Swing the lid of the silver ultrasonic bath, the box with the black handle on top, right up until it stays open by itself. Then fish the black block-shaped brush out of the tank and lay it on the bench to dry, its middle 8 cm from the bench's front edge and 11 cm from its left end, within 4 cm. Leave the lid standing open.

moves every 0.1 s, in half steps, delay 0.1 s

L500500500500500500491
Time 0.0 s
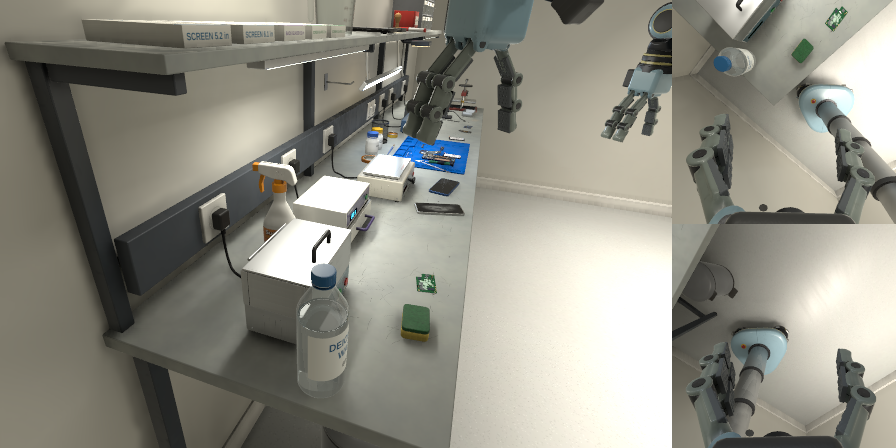C528 R667553463501600499590500543104e699522396 L539528358500600499590500543104e535411306

L488498495504506502500
L471498488510514505480
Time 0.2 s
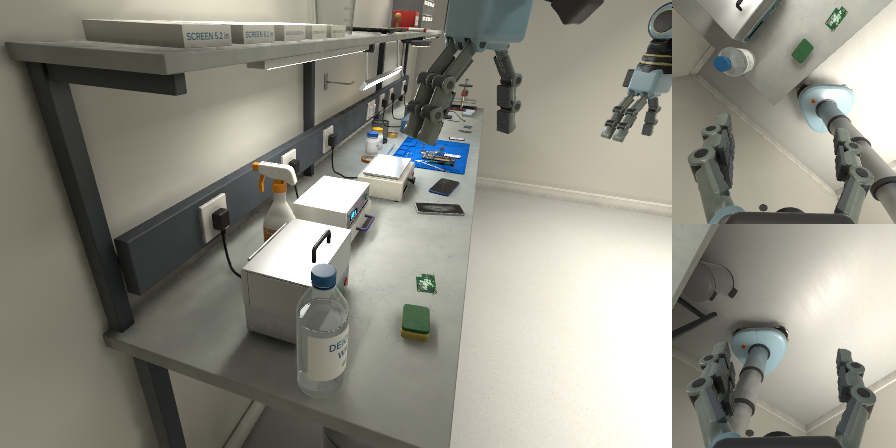C528 R667553464501600499590500543104e699522396 L539528358500600499590500543097e535411306

R500498497 L456502483516522510500
L447506482517528514480
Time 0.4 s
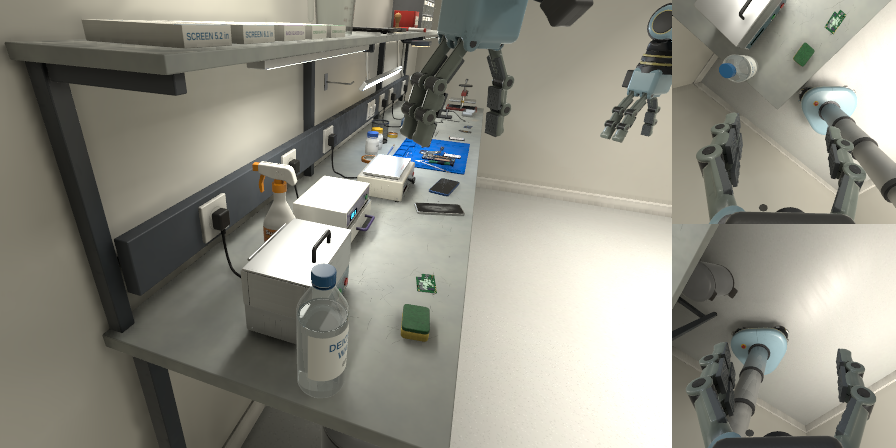C528 R667553464501600499590500543104e699522396 L535528357498600504593500537084e533415299

L447510491516530518500
L450514501514530522500
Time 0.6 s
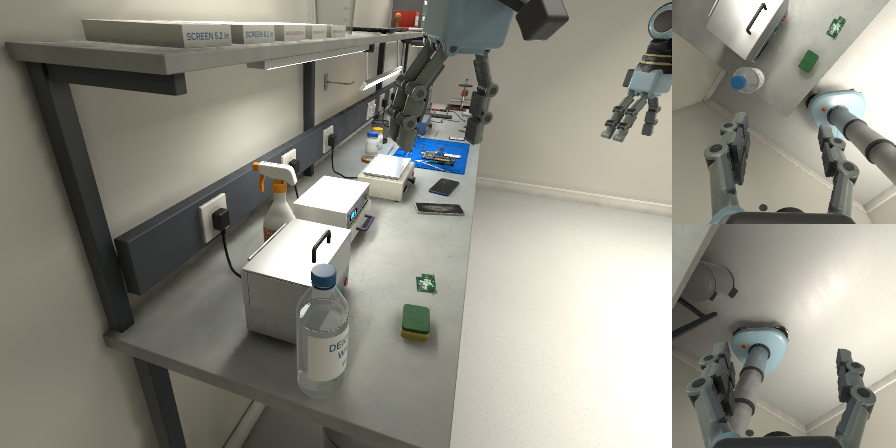C528 R667553463501600499590500543104e699522396 L530529355494599511596503527071e530427284

L457514508511526525487e514674424
L468514515506520522500e526682451
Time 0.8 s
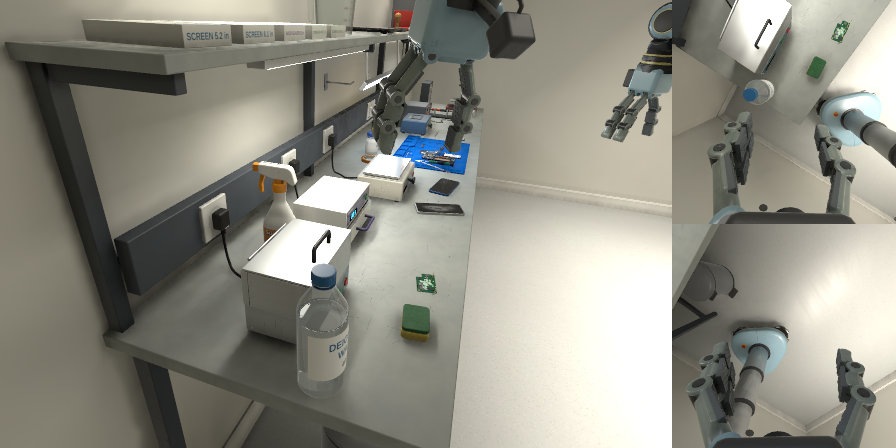C528 R667553463501600499590500543104e699522396 L525530356488598517598509517067e530443273

L475512517503516519500e530646482
L477512520503514519485
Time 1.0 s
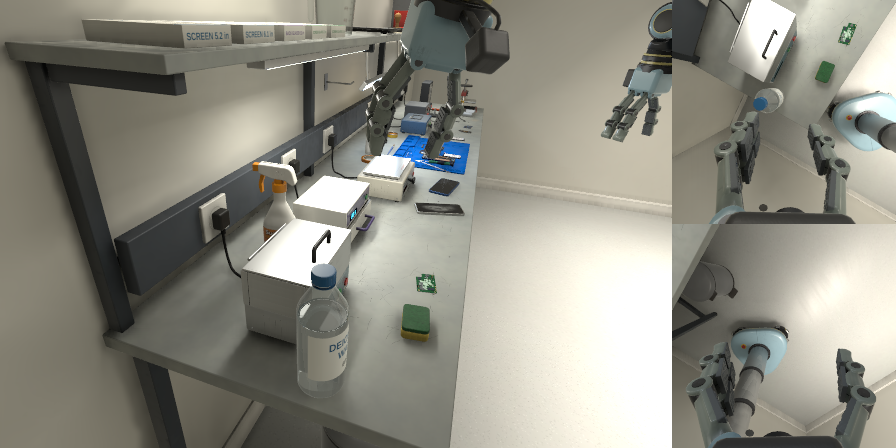C528 R667553463501600499590500543104e699522396 L521532357483597520598515510056e532461268

L471512531503518524500
L468518546501520528482
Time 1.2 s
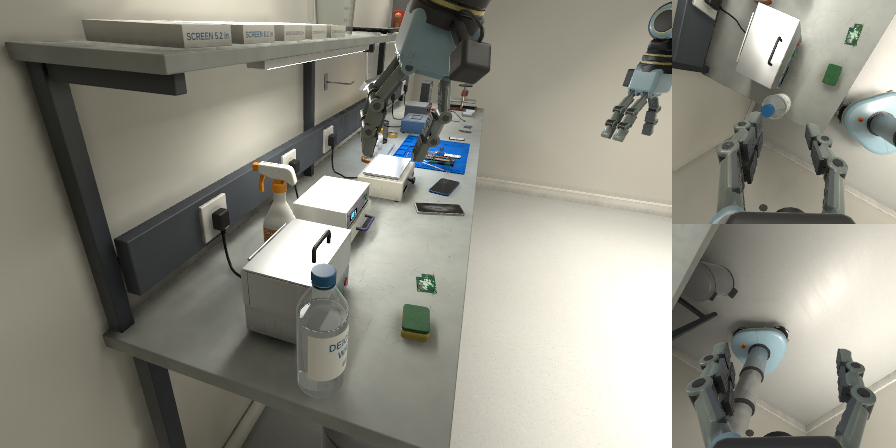C528 R667553463501600499590500543104e699522396 L519533360477595522597522505045e535473268

L469520562498520531500
L472520577493520532500
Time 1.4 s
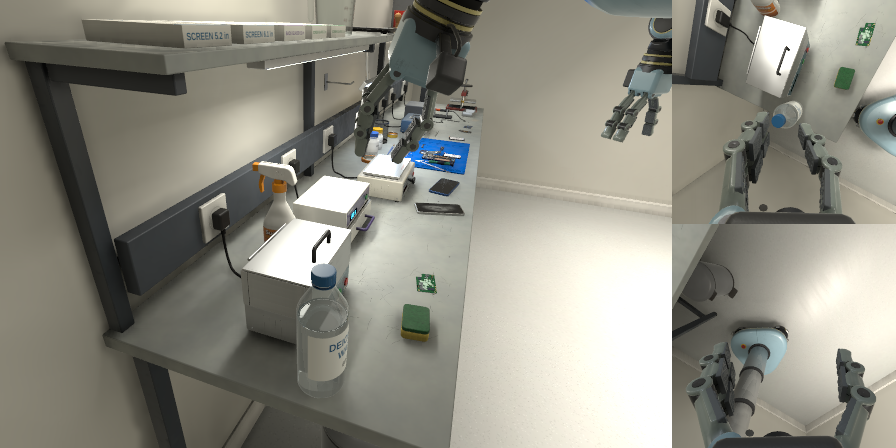C528 R667553463501600500590500543104e699522396 L515535365470592524595532498032e540489271

L478518588489518533500
L483516594483518533500
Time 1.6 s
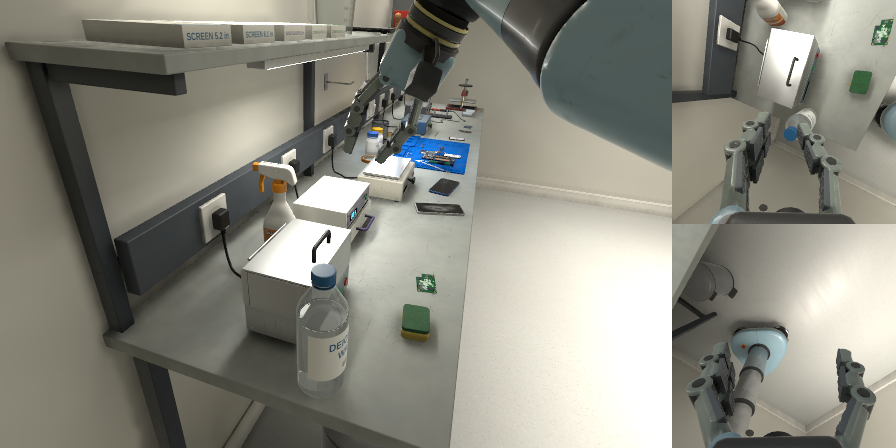C528 R667553463501600500590499543104e699522396 L512537373462589524590541490032e548506282

L490512586482516531500
L494508569484512527500
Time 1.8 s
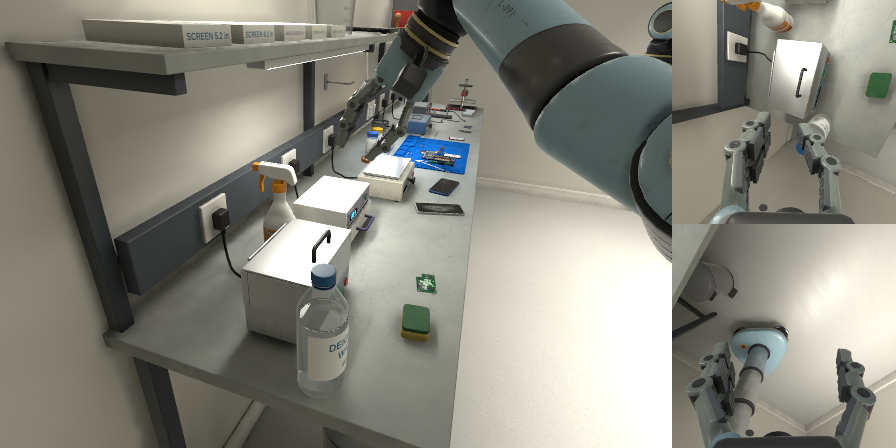C528 R667553464501600500590500543104e699522396 L510539383454586522585550482032e558518297

L495504544487508519500
L497500518
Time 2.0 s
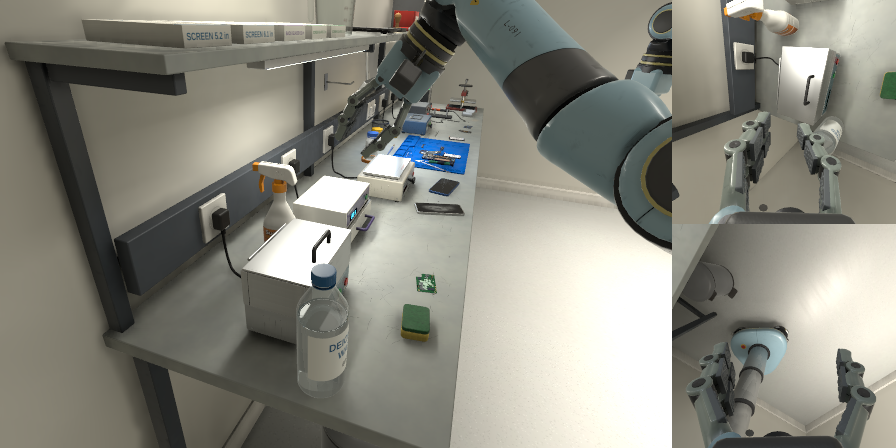C528 R667553464501600499590500543104e699522396 L509540390448583519580556476032e565523309

hold
L499500498
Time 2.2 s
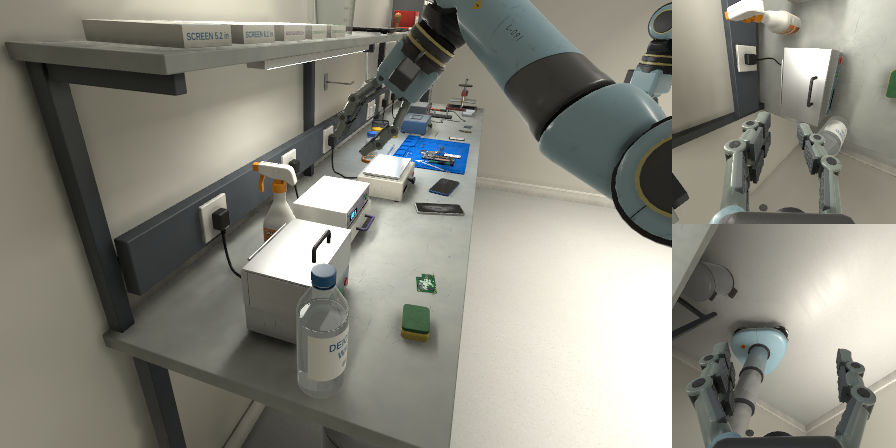C528 R667553464501600499590500543104e699522396 L509540391446582518578557474032e568524314

hold
R500502500 L500502500
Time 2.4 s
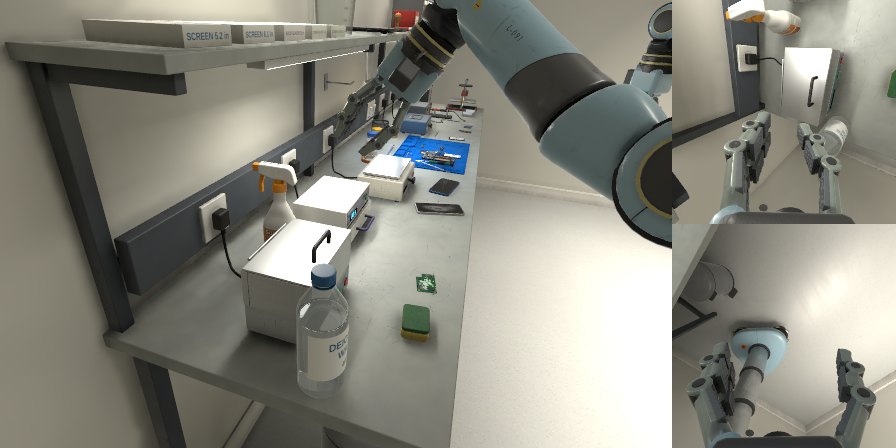C528 R667553463501600499590500543104e699522396 L509540391446582518578557474032e568524314

R500512500e500514500 L500512500e500514497
R502526499e500530500 L502526499e502530499
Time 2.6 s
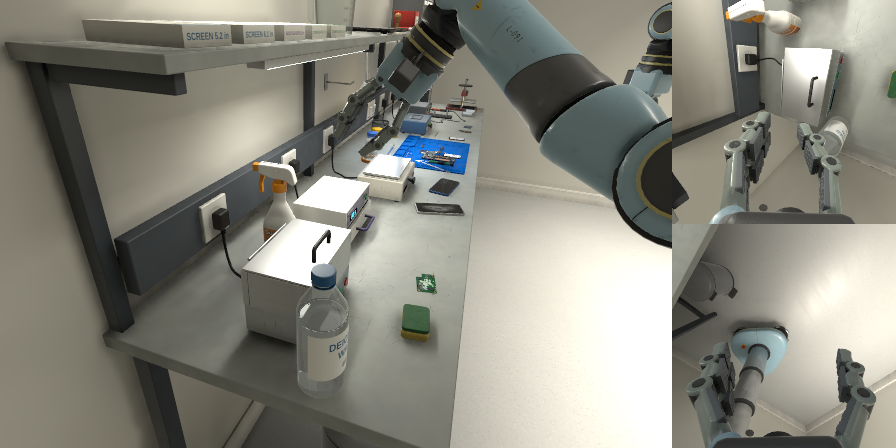C528 R667554464501600499590500543104e699522396 L509540391446582518578557474032e568524313

R502542499e500542500 L502542499e502542499
R500552500e502544499 L500550500e503546497
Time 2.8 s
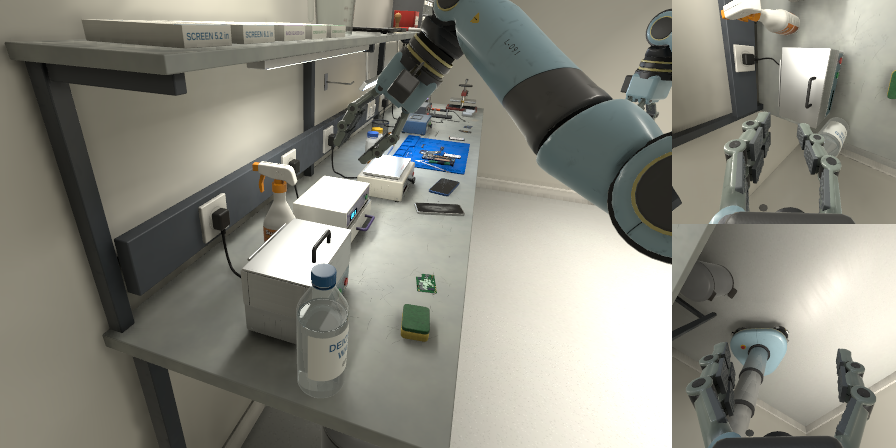C528 R667557463501600499590500543104e699525396 L509544391446582518578557474032e568527313

R500552500e500546497 L500552500e503546497
R500548500e502546499 L500548500e503546497
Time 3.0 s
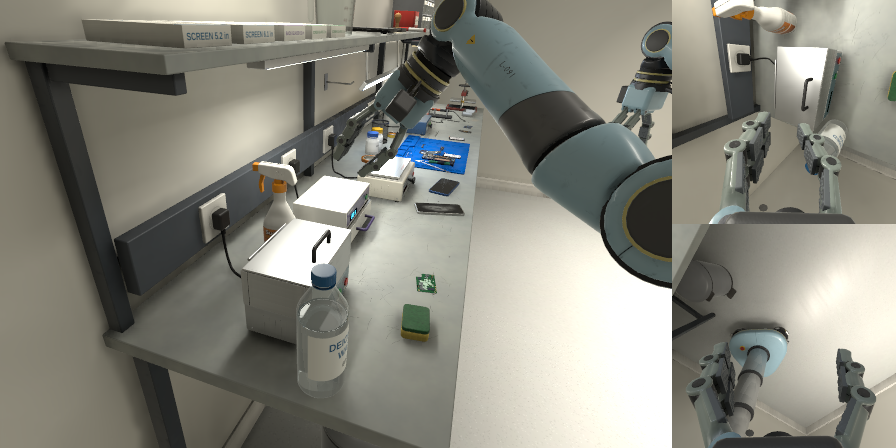C528 R667563464501600499590500543104e699529396 L509550391446582518578557474032e569532313

R500542500e500544500 L502542499e500544497
R502540499e500544500 L502542499e500544497
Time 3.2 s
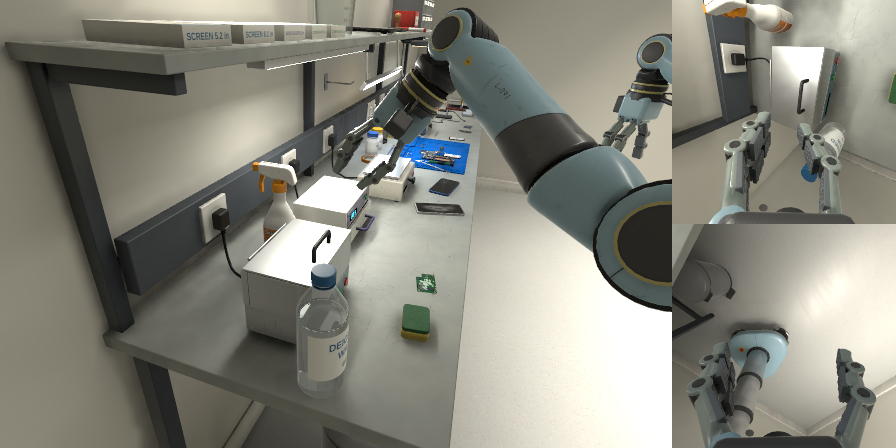C528 R667568464501600499590500543104e699534396 L509554391446582518578557474032e569537313

R502542499e500544500 L500542500e500544497
R500542500e500544500 L499542498e500544500
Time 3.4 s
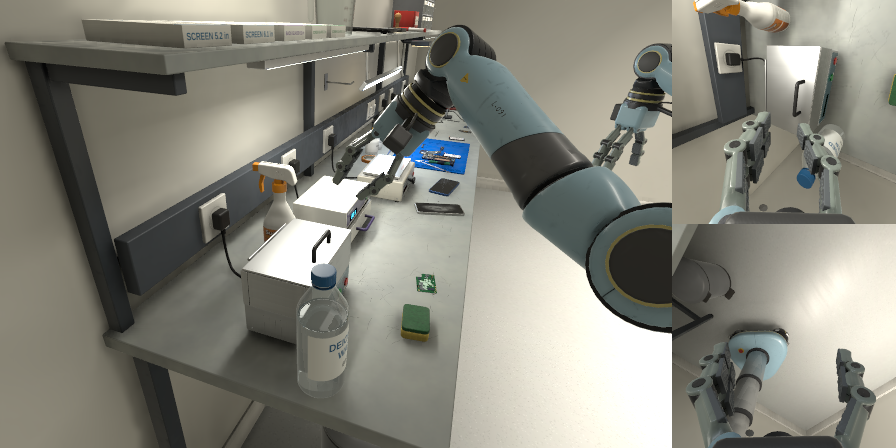C528 R667572464501600499590500543104e699539396 L509559391446582518578557474032e569541313

R500542500e500544500 L500540500e499544498
R500542500e500544500 L500542500e500544500
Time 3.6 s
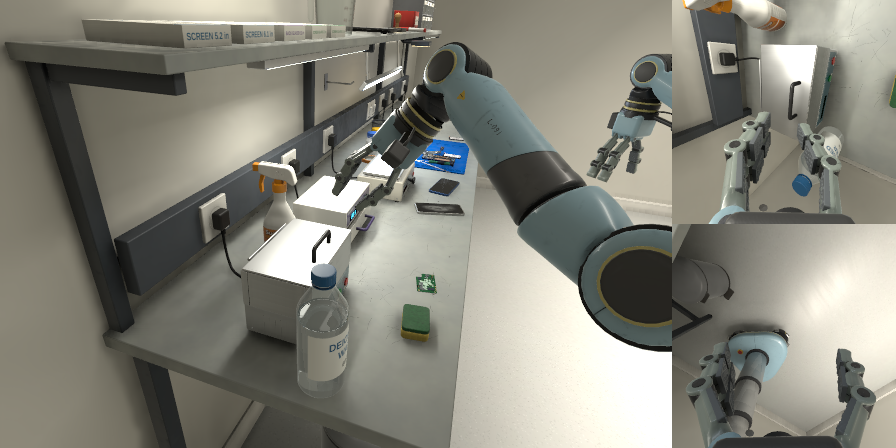C528 R667577464501600499590500543104e699543396 L509564391446582518578557474032e569546313

R500544500e500544500 L500542500e500544500
R500536500e498544501 L502536499e497542500
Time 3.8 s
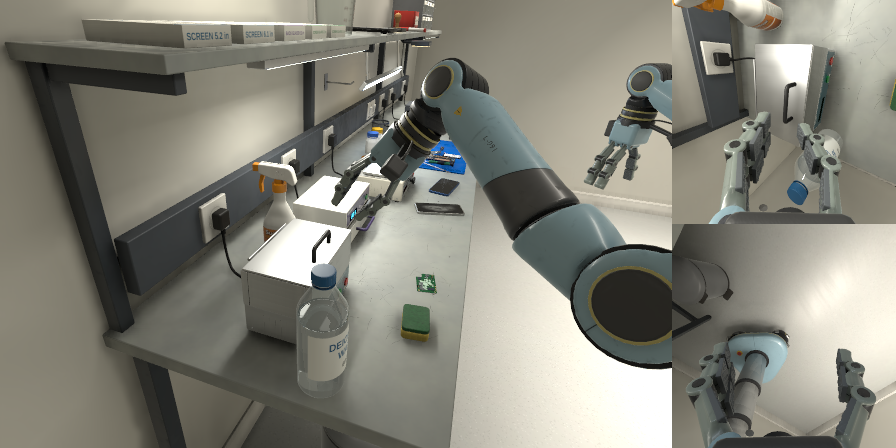C528 R667582464501600499590500543104e699548396 L509568391446582518578557474032e569550313

R500522500e497536503 L502522499e496534501
hold
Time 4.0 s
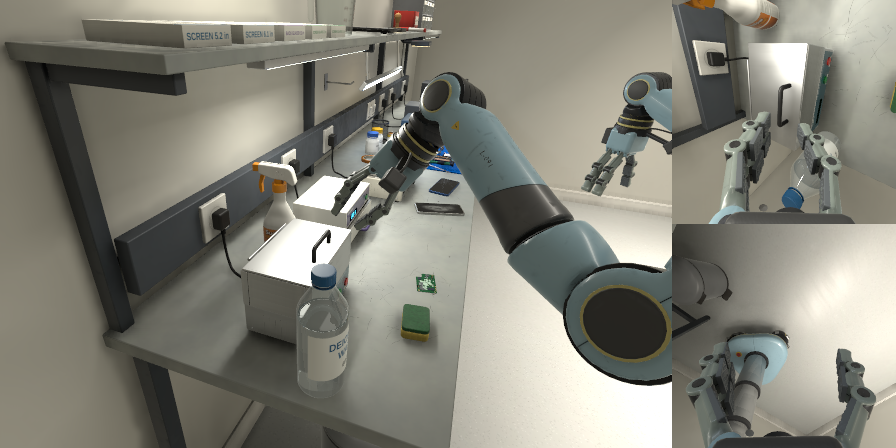C528 R667585464501600499590500543104e699552396 L509572391446582518578557474032e569555313

hold
L500498500
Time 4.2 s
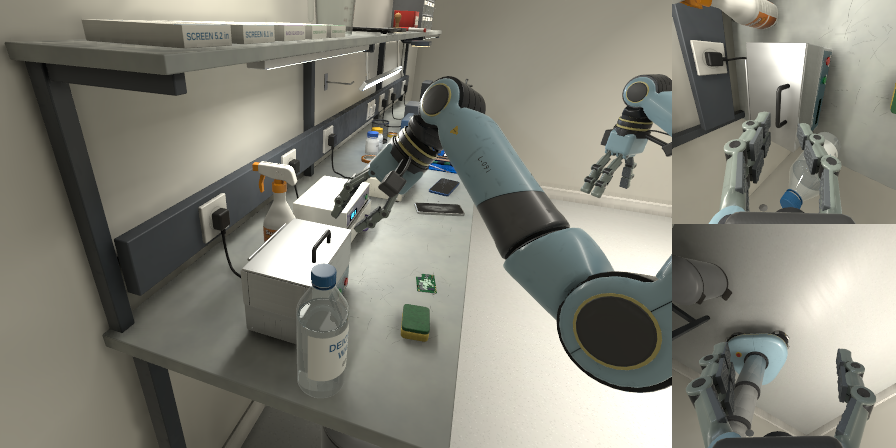C528 R667586464501600499590500543104e699555396 L509572391446582518578557474032e568557313

hold
hold
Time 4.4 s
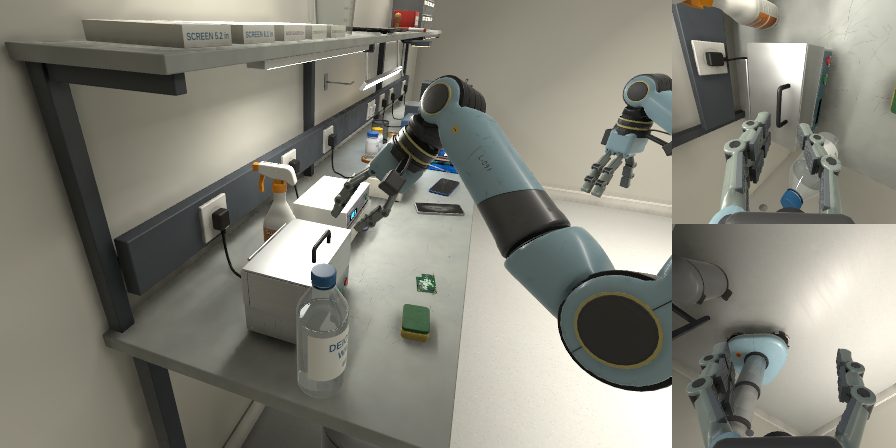C528 R667586464501600499590500543104e699554396 L509572391446582518578557474032e568557313

L497522500500502500500
L496544498501504502500
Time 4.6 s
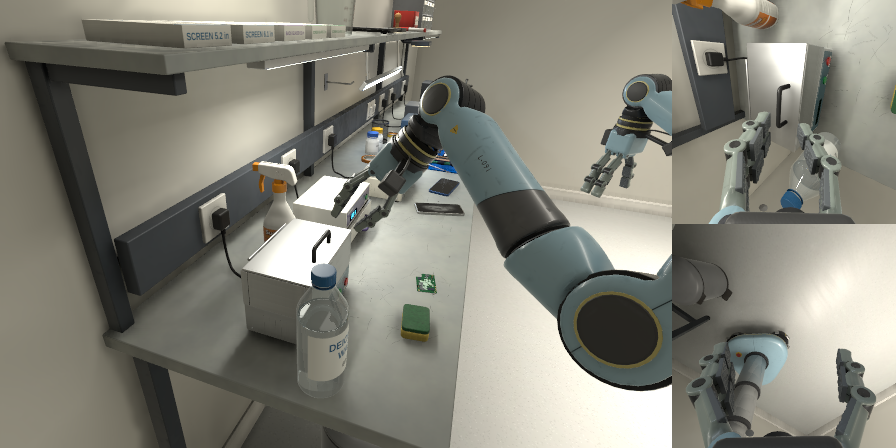C528 R667586464501600499590500543104e699554396 L509572391446582518578557474032e568557313

L492564497501504502500
L489568499500504500500
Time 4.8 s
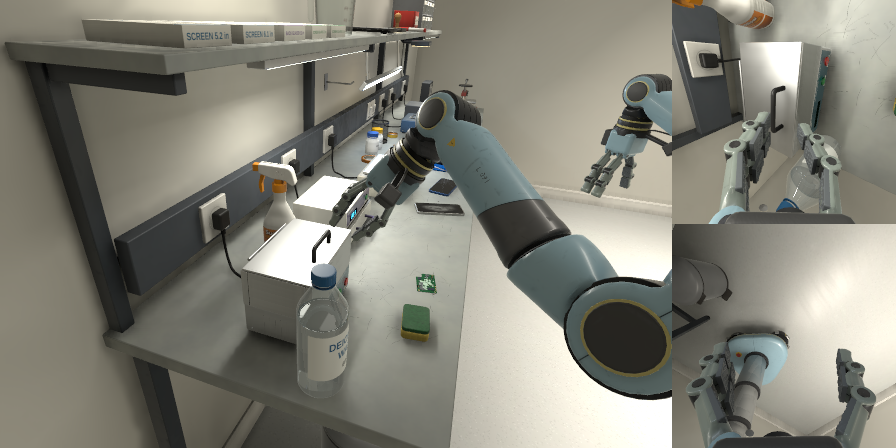C528 R667586464501600499590500543104e699555396 L508578391446582519577557473032e569558312

L486558502
L483542504500502500500
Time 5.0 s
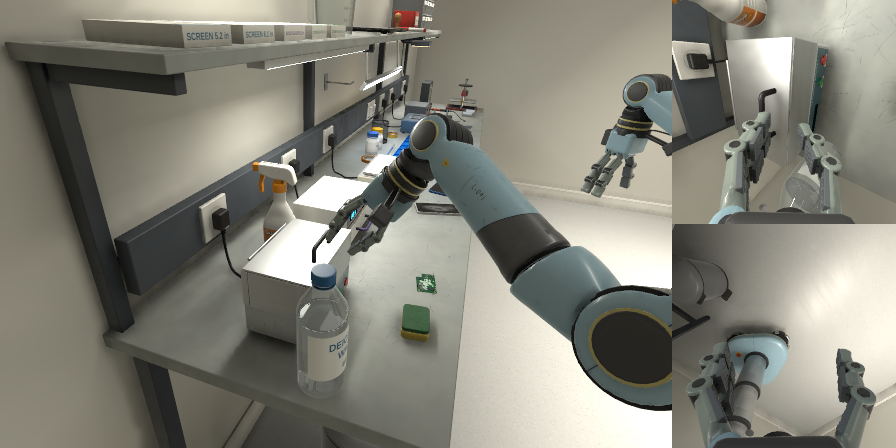C528 R667586464501600499590500543104e699555396 L507585391446582519577557472032e570559310

L481532506
L482522507
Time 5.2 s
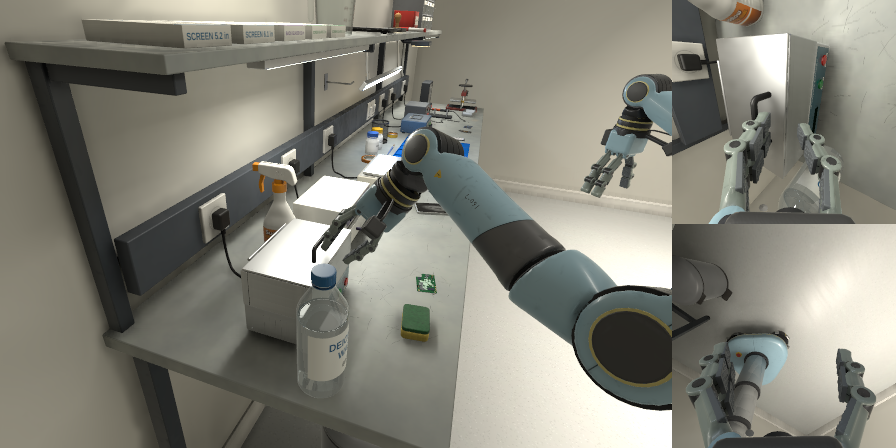C528 R667586464501600499590500543104e699555396 L505589391446582520577557472032e571559311

L484496506501500502500
L478470508
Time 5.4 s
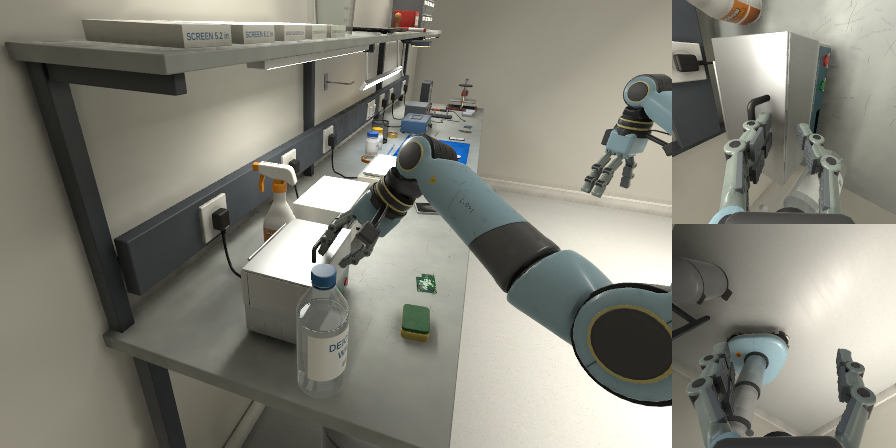C528 R667586464501600499590500543104e699555396 L504591392446582520577557472031e570558311

L469450511501500504500
R499500498 L464440513
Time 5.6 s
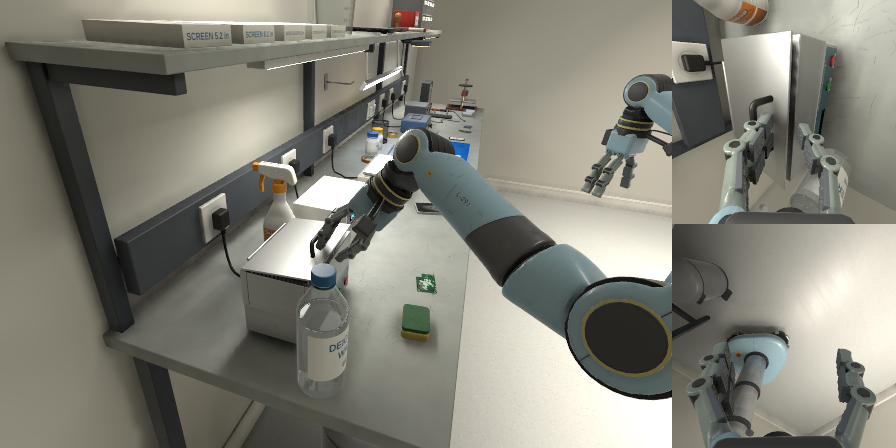C528 R667586464501600499590500543104e699555396 L501587393446581520576558472030e569558312

L459438514
L458440515501500502500
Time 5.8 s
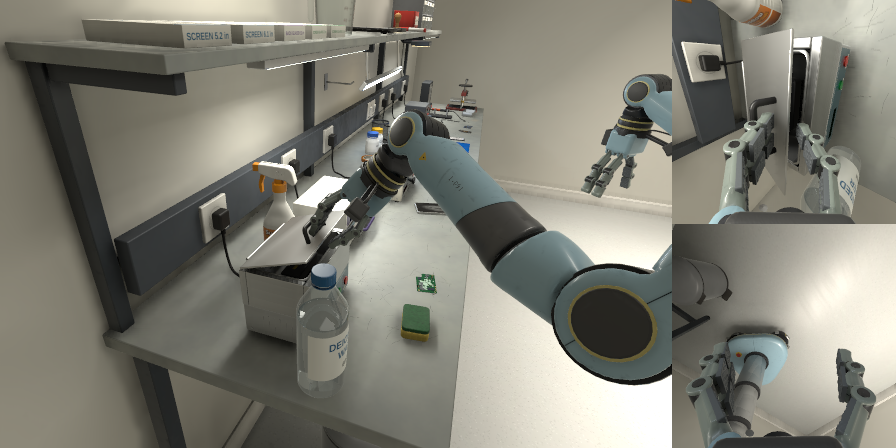C528 R667586463501600499590500543104e699555396 L498581394444581520576559472031e566556314

L459440514503500503500
L462440514501500504500
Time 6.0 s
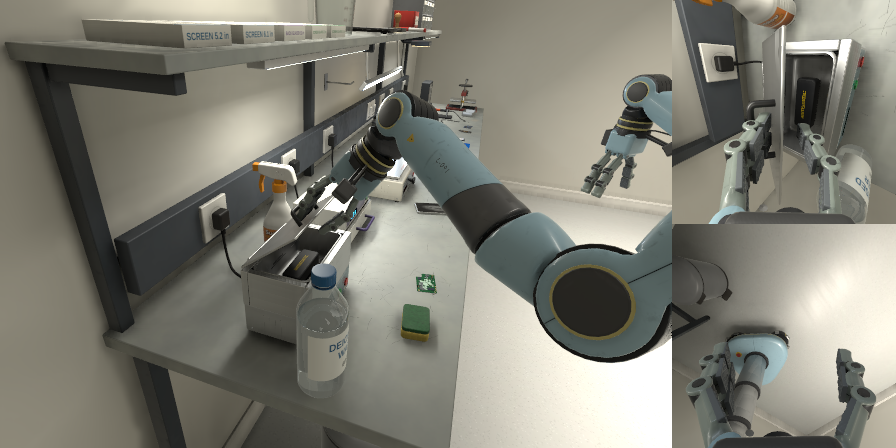C528 R667586464501600499590500543104e699555396 L493575396444580521575560472032e562553316

L458442515
L452450518501500504500
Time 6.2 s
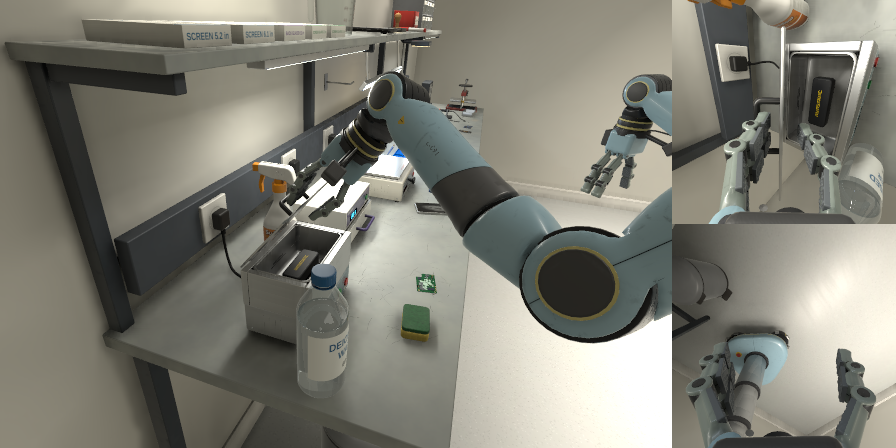C528 R667586463501600499590500543104e699555396 L489569397443579521575561472032e560550319

L446460520
L442468521501500504500
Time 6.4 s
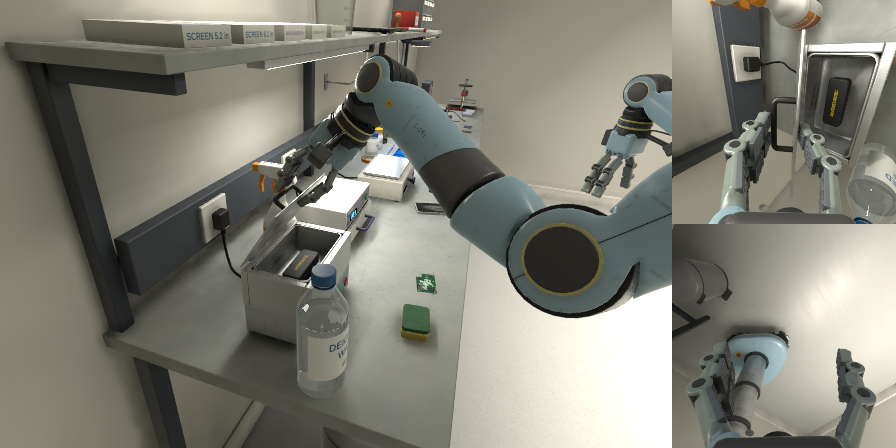C528 R667586463501600499590500543104e699555396 L484564399442579521574562472032e557546322

L442476521501500504500
L443486520501500504500
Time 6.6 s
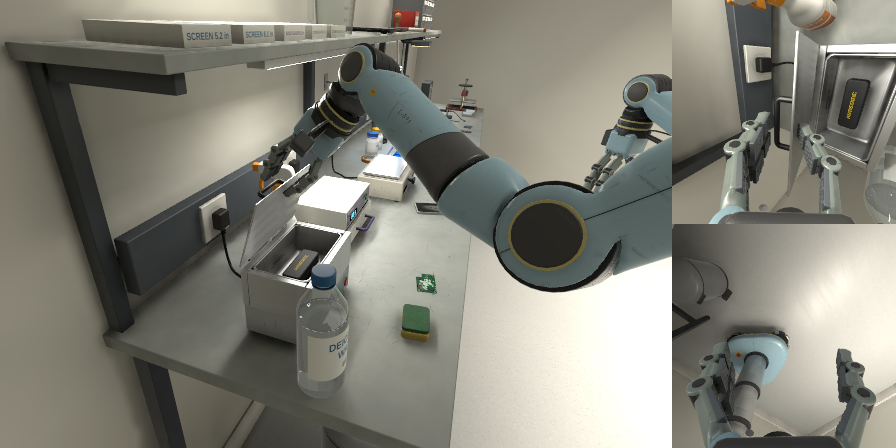C528 R667586463501600499590500543104e699555396 L477561401441578521573562473032e554543326

L453492517503500503500
L462496514503500503500
